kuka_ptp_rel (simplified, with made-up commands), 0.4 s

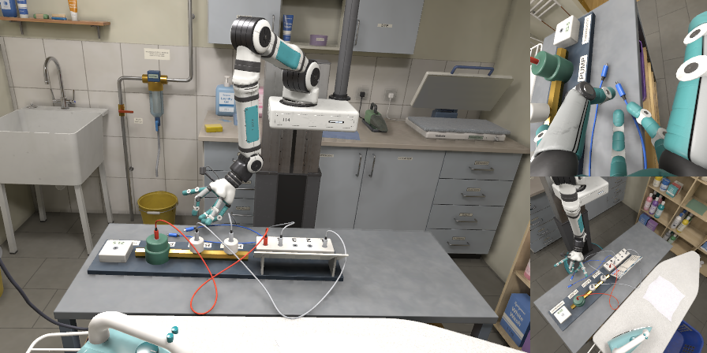R joints 36 59 130 -156 55 5, 387 -338 50, 34 -65 -68, -31 61 -73, 26, tips 0 -21 146, 113 -37 129, 12 17 146, -13 17 146, -113 -37 129. Torso joints 892. Base. Camera 1527 -186 706, -91 5 -40, 3 100 6

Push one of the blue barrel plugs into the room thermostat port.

PTP_REL {A1 1.04, A2 3.12, A3 -4.39, A4 0.01, A5 -1.18, A6 -0.81}
GRIP(26.8)
